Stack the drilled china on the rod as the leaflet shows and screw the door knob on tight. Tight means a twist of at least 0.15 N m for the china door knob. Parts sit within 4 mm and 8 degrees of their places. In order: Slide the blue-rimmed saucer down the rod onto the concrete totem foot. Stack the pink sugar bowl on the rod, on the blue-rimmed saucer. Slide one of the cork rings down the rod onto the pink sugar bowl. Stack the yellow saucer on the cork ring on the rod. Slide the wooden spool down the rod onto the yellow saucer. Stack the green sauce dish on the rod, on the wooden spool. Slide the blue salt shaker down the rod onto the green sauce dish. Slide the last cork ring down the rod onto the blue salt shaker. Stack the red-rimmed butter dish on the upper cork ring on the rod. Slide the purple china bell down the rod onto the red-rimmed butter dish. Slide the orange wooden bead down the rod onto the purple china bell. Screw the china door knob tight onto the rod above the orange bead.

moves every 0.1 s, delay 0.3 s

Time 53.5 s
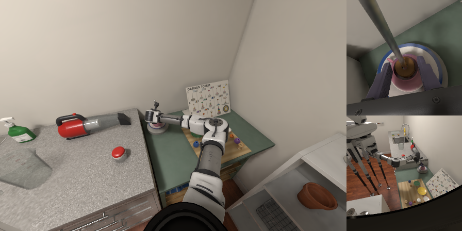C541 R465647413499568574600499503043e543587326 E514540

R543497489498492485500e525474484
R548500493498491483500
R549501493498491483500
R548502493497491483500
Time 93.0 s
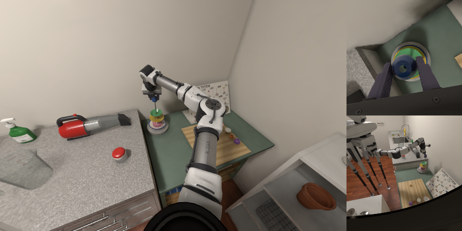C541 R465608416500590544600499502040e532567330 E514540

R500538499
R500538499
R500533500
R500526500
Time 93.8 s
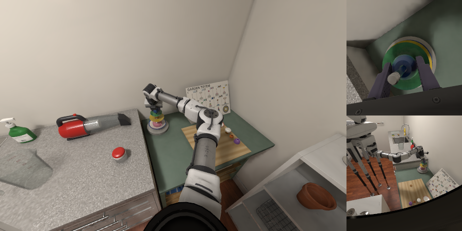C541 R465633416500590544600499502040e534579330 E514540

R500501500
hold
R500501500500500500510
R500501500500500500509
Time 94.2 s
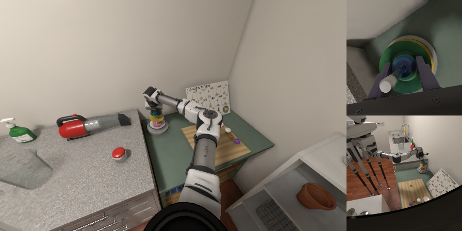C541 R465636416500590544600499502040e534580330 E514540

hold
hold
hold
hold
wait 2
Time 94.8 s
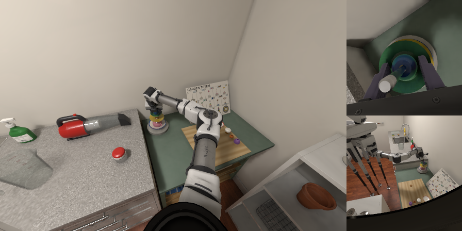C541 R465636416500590544600499502049e534580330 E514540

R500490494
R501480488
R504472483500501500500
R510474480499502500503
R526486478498503500500
R542500478498505500500e536497482
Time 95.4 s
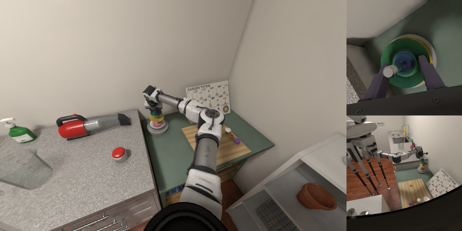C541 R465632414499590544600500502049e536578329 E514540

R552510478498506500500e540501478
R553514478497506500500e540503475
R552517479497506500500e537505474
R551518479497506500500
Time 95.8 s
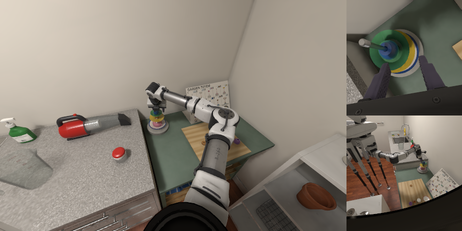C541 R475626405502590543600499498052e547574324 E514540

R551519479498506500500
R551520479498507501500
R550522480498507501500e530509468
R549523480497506500500
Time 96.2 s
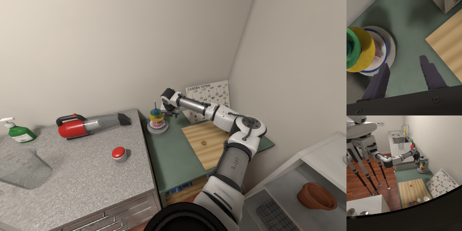C541 R497632397505592539599499489052e563576314 E514540

R549525480497505500500
R548526480498506500500
R547528481498506500500e520511468
R546528481498506500500e516510471
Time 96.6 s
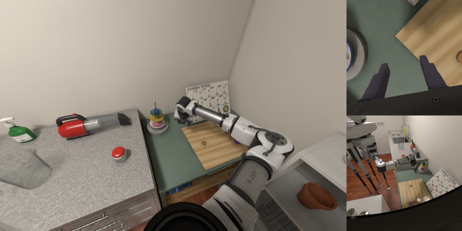C541 R521642388508593536598499479052e578581298 E514540

R544529482498505500500e514511472
R541528483498505500500e512512474
R533522487499504500500e509508479
R523514491499503500500
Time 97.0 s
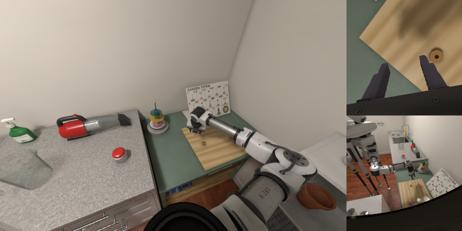C541 R538653381510594533596499472052e584586288 E514540

R511507495
R503503498
hold
R500500500
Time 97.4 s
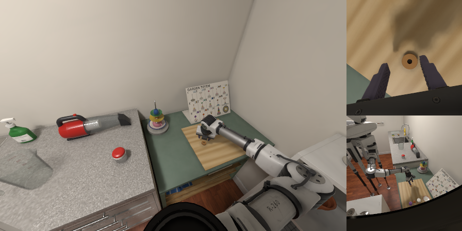C541 R552662376512595530594499466052e588590279 E514540

R500501500
R500509500
R500518500
R500523500
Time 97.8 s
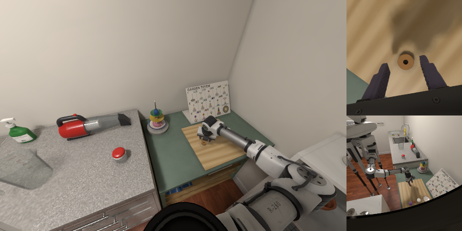C541 R553663376512595530594499466052e588590279 E514540

R500522500500500500460
R500514500500500500460
R500506500500500500460
R500502500
